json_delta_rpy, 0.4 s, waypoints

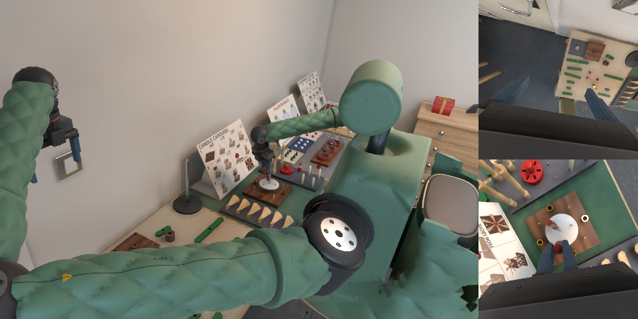R 586 -580 169, -9 -33 -94, -96 26 0, 17. L 742 362 575, 0 0 -100, 0 -100 0, 110. Base. Camera -8 764 1051, 42 -75 -50, -85 -52 6

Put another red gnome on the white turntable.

{"right": {"position": {"x": -0.4, "y": 0.1, "z": -41.2}, "rotation": {"roll": 0.0, "pitch": -0.2, "yaw": 0.1}, "grip": 0.00}, "left": {"position": {"x": -0.4, "y": 0.7, "z": 0.0}, "rotation": {"roll": 0.0, "pitch": -0.1, "yaw": 0.0}}, "base": {"forward": 0.2, "left": 0.5, "turn_left": 0.0}}
